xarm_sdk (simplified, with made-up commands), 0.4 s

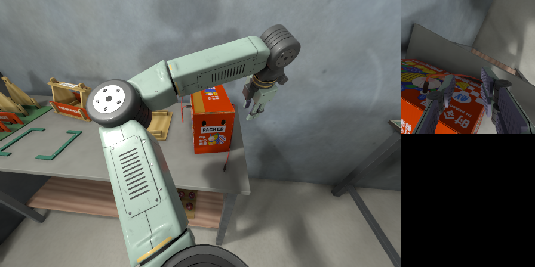R 735 -149 198, 42 -2 -91, -84 -38 -38, 38. Camera 240 5 497, 76 4 -65, 6 -100 0
arm.set_servo_cartesian([734.7, -148.7, 197.7, -157.3, -10.2, -70.1])
arm.set_gripper_position(271)

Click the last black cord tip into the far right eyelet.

arm.set_servo_cartesian([660.2, -139.5, 155.7, -166.9, -13.8, -53.5])
